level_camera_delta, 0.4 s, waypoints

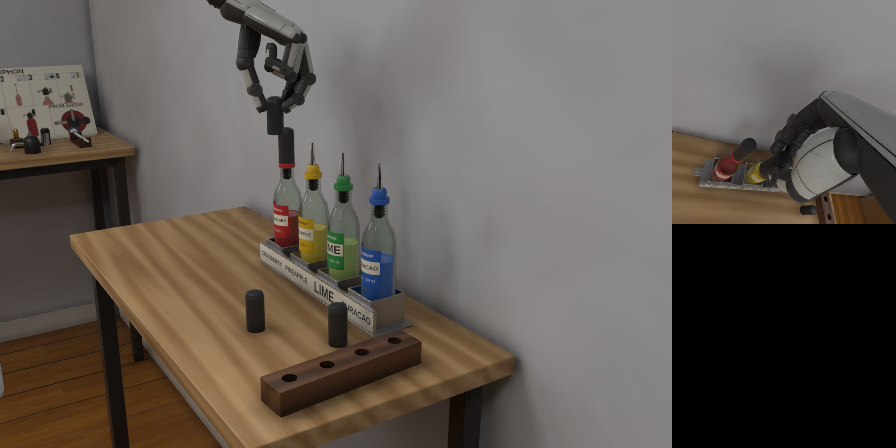R -111 172 1273, 0 100 0, 98 0 20, 19, tips 21 44 176, 35 82 178, 10 87 177, -14 61 80, -31 59 72. Base. Camera 507, 0 30 95, 100 1 0

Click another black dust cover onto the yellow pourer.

R558479468500500499485t504537486i495482493m499483492r500500500l501500501 B500500500
